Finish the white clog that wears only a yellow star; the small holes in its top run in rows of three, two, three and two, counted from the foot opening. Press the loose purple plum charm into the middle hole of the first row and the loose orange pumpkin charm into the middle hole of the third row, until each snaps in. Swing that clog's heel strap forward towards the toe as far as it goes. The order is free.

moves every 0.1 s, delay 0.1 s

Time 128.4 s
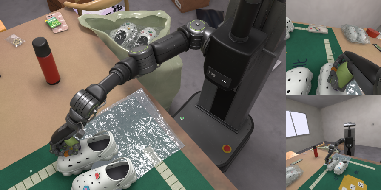C553 R440726356516591462402519503009t519532597i521565597m506550568r488547561l474544555e503696437

Rt500496500i499503500
hold
hold
hold
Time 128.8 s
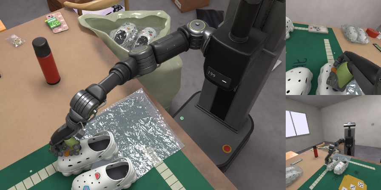C553 R440726356516591462402519503014t519528597i521568597m506550568r488547561l474544555e503696437

hold
Ri500501500
Rt500502500i500502500m500500502r500500501l500500501
Rr500500502
Rt500502500m500500502l500500502
R501498500
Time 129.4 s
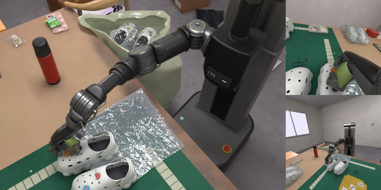C553 R440726356516591462402519503014t519530597i521570597m506549570r488547563l474544557e503696437

R502495500m500500501r500500501
R503491500
R505486502501500502500
R507481504502499504500
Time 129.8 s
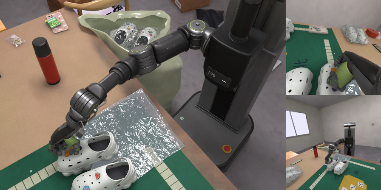C553 R441722356515592463402517503013t519530597i521570597m506549570r488547563l474544558e503695437

R509482506504499508500
R510486507505499511500
R512490508506498514500
R512491509507498515500
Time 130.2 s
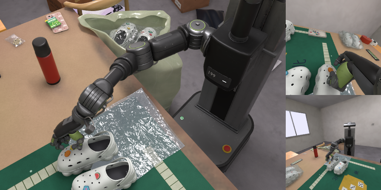C553 R445717360500595469400501502013t519530597i521570597m506549570r488547563l474544558e499696443

R513492510508498516500
R513491509507498515500
R513492509507498515500
R511492508507498514500
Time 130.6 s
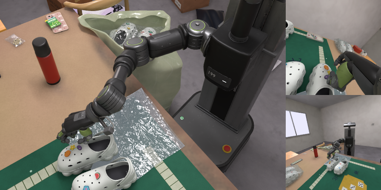C553 R449714364480596478402479498013t519530597i521570597m506549570r488547563l474544558e497697449

R510493507506499513500
R508493506505499510500
R506495504503499507500e499503503
R504496503502500504500
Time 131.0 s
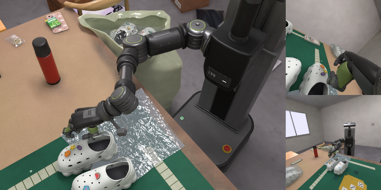C553 R451712366469594483405468496013t519530597i521570597m506549570r488547563l474544558e496697452

R503499501501500502500
R502498500
hold
hold
hold
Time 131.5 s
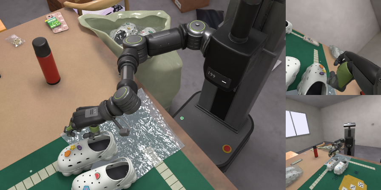C553 R451712366467593484406466495013t519530597i521570597m506549570r488547563l474544558e496698452

Rt506504502i499506503m500501503
Rt525515502i500520507m499507521r500499510l500499503
Rt538531495i501546500m498538540r498514533l498502518
Rt536544482i507551490m498574529r495552541l491527534
Rt516549471m500583500r494584515l486559524
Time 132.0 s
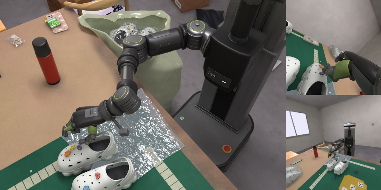C553 R451712366467593484406466495025t557555595i521611601m504581611r486558596l473546576e496698452

Rt497539474i507516489m500559481r496573493l486566501
Rt491521485i504507493m501518490r499534488l490540491
Rt493506497i500498503r500508494
Rt496492507i494476517m499475514r501487508l500499500
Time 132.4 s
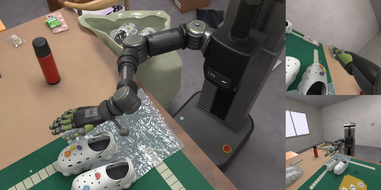C553 R451712366467593484406466495024t556592570i528629590m505634598r482626594l460607582e496698452

Rt491480511i492448524m500436507r502453511l502478510
Rt481470509i494433515m501424480r505426489l509447501
Rt471464501i498445503m502441465r505436464l512441479
Rt475471496i501469497r504465460l509459468
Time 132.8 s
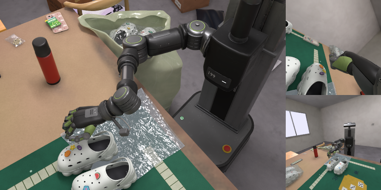C553 R451712366467593484406466495000t539565581i519565613m505557588r486555589l467558586e496698452

Rt485485496i502486497l505486474
Rt494494496i501496499m500498494l503498491
Rt498498499i500497499m500499495r500499497l501500496
R501503496501500501500l501500497
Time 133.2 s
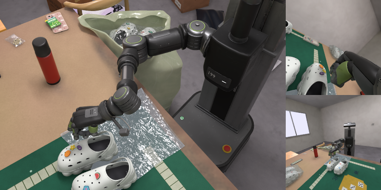C553 R451712366467593484406466495000t525546578i521554610m506550572r488546564l473544560e496698452

R501508491501501501500t499500499
R501513489t499500498
R501515492500501500500t499501498
R501512497
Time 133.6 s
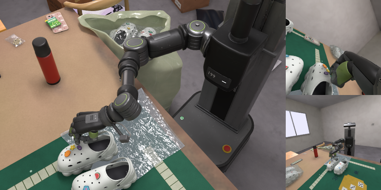C553 R451717363467593485406466496000t523545577i521552610m506550571r488546564l473544558e497699449

R501506499
R501502500
R501500500
hold
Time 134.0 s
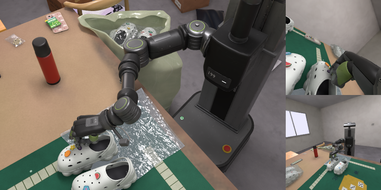C553 R451719363467593485406466496000t523545577i521552610m506550571r488546564l473544558e497700449

hold
R502500500
R502502500
R501504500499501501500
R500505500
R501505500
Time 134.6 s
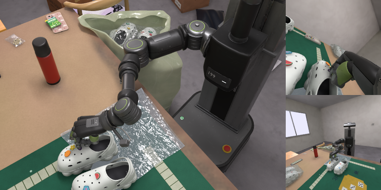C553 R451720362466593485406465497000t523545577i521552610m506550571r488546564l473544558e497700449

R501507500
R501509500
R500511500501500499500
R499514500
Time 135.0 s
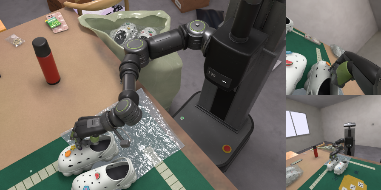C553 R451720362465592484407464497000t523545577i521552610m506550571r488546564l473544558e497700449

R498516501
R498518502i500502501
R497520502
R496522502
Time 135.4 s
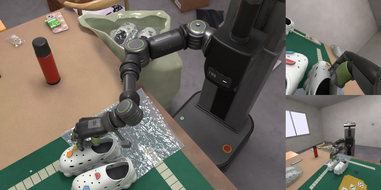C553 R452721362465592483407464497000t523545577i521550609m506550571r488546564l473544558e497701449

R497522502i499503501
R497524502
R497526503i499504501
R496529503
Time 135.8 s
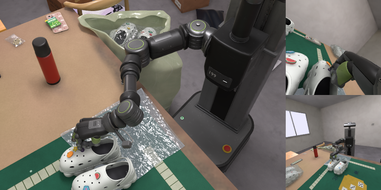C553 R452721362464592482407463498000t523546577i521552610m506550571r488546564l473544558e497701449

R495531503
R495534504
R497504499500500499500
hold
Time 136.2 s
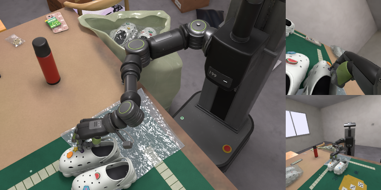C553 R453721361464591480407462498000t523546577i521554610m506550571r488546564l473544558e497701449

R496505500
Ri499503501
hold
R499505501i499503501
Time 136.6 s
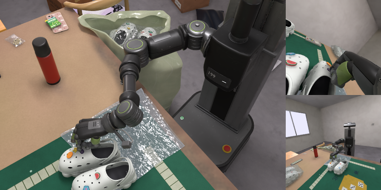C553 R452721361464591480407463498000t523546576i521554610m506550571r488546564l473544558e497701450

hold
R499500501i499501500
R499494502
R499483501
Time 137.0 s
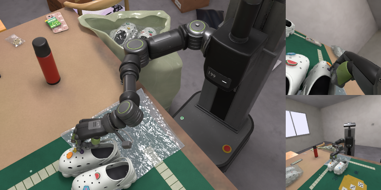C553 R452721361465591480407463497000t523546576i521554610m506550571r488546564l473544558e497700449

R500473500i500499500
R501472500
R502478500i500498499e501494496
R502488500i500499500
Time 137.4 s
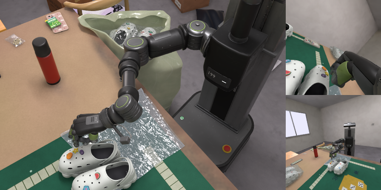C553 R451712361465592481407464498000t523546576i520554610m506550571r488546564l473544558e497696448

R501495500i500499500
Ri500499500
R501499500
Ri500499500
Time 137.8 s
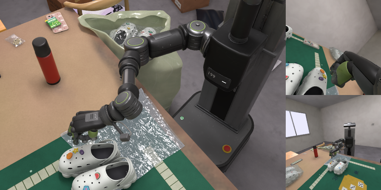C553 R451710361465592481407464498000t523546576i521553610m506550571r488546564l473544558e497696448

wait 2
R496504497501502500500
R491510494502503500500
R486516491503505499500
R484519490503506499500
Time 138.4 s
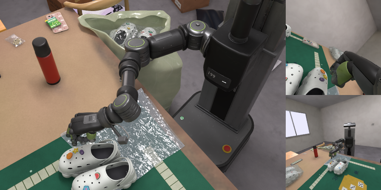C553 R449713359465592483407464500000t523546576i521553610m506550571r488546564l473544558e499696444

R487519492502505499500
R493517495501503500500
R497511498
R500506500
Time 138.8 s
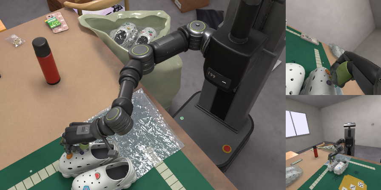C553 R444721356465593488406465504000t523546576i521553610m506550571r488546564l473544558e502698438

R501501500
hold
hold
hold
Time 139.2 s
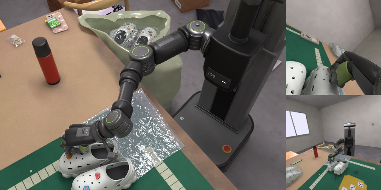C553 R444722356465593488406465504000t523546576i521553610m506550571r488546564l473544558e502698438

R501501500
R501504500
R501506500
R501506500
R501507500
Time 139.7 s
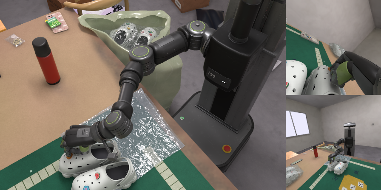C553 R444723356464593488407465505000t523546576i521553610m506550571r488546564l473544558e502699438

R501509501
Ri500499500
hold
hold
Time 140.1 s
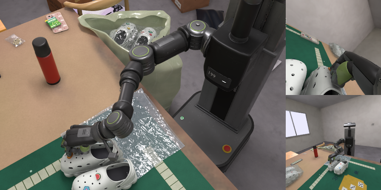C553 R444723357464592487407464505000t523546576i521554610m506550571r488546564l473544558e502699439

hold
R500510499i500498499
R500512499
R500513499i501497499
R500515499t499500500i500499500
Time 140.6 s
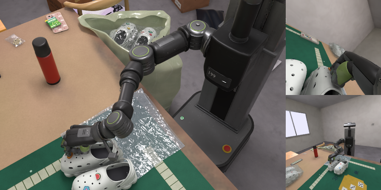C553 R444723357464592487407464505000t523547576i520555610m506550571r488546564l473544558e502699439

R500516499i500499500
Ri500498499
Ri501496499
hold
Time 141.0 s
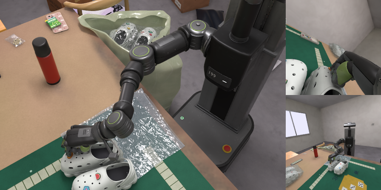C553 R444723357463592487407464505000t523547575i520555610m506550571r488546564l473544558e502699439

Rt500499501i500497499
R499517499i501495498
R500519498i501495498
R500521499
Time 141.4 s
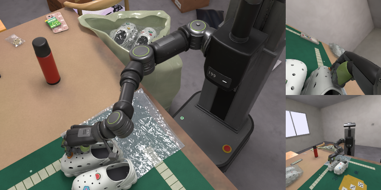C553 R444724357463592487407464505000t523547575i521554610m506550571r488546564l473544558e502699439

R500523498t500499502i501494498
hold
hold
R499523499
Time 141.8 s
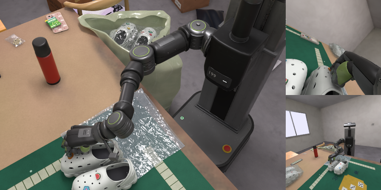C553 R444724357463592486407463505000t523547575i521554610m506550571r488546564l473544558e502700439

hold
hold
Rt499498502
hold
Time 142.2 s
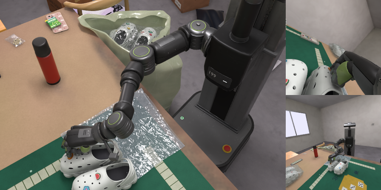C553 R444724356463592486407463505000t523547576i521554610m506550571r488546564l473544558e502700439

Ri500493497
hold
hold
R499517501
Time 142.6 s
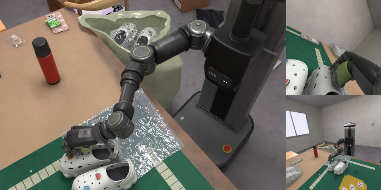C553 R444724356463592486407463505000t523547576i520555610m506550571r488546564l473544558e502699439

R499511501i502490496
R499505501i502489496
R500499501t499499502
R501495500t500501500
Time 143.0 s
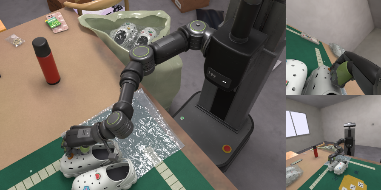C553 R444723357464593487407464505000t522545577i521551609m506550571r488546564l473544558e502698439

R501491500i500495498
R504484500t501502499i501496498
R506480501i499502501
R508480501
